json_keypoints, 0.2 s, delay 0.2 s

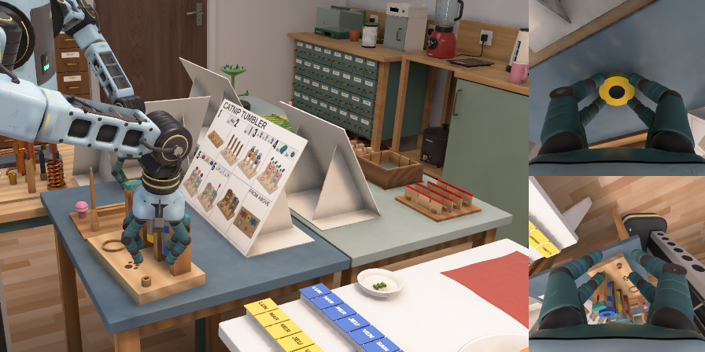R 332 -340 171, -10 19 -98, -100 -1 10, 36, tips 18 -26 131, 19 26 131, -19 26 131, -19 -26 131. L 254 368 16, 1 0 -100, 100 -6 1, 28, tips 19 22 130, 19 -23 131, -19 -23 130, -19 23 131. Base. Camera 361 -1252 661, 16 92 -36, 99 -16 4
{"right": {"points": [343.6, -362.2, 288.3, 360.0, -339.3, 168.3, 303.9, -339.9, 173.7], "thumb": [18.2, -26.3, 130.8], "index": [18.6, 26.3, 131.1], "middle": [-18.6, 25.6, 131.1], "ring": [-18.6, -25.6, 130.5]}, "left": {"points": [253.7, 368.3, 135.8, 278.6, 366.9, 16.0, 230.4, 369.6, 15.7], "thumb": [19.3, 21.8, 130.0], "index": [18.6, -22.7, 130.9], "middle": [-18.6, -22.5, 130.4], "ring": [-18.6, 22.6, 130.7]}, "base": [0.0, 0.0, 0.000]}

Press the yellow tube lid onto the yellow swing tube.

{"right": {"points": [343.6, -362.3, 288.3, 359.9, -339.4, 168.3, 303.9, -340.0, 173.7], "thumb": [18.2, -26.6, 130.8], "index": [18.6, 26.4, 131.0], "middle": [-18.6, 25.8, 130.9], "ring": [-18.6, -25.2, 130.6]}, "left": {"points": [253.9, 367.6, 138.4, 270.6, 366.7, 18.5, 238.7, 368.5, 18.3], "thumb": [18.3, -7.2, 115.1], "index": [18.6, 20.9, 102.1], "middle": [-18.6, 20.3, 103.0], "ring": [-18.6, -20.8, 102.3]}, "base": [0.0, 0.1, 0.000]}
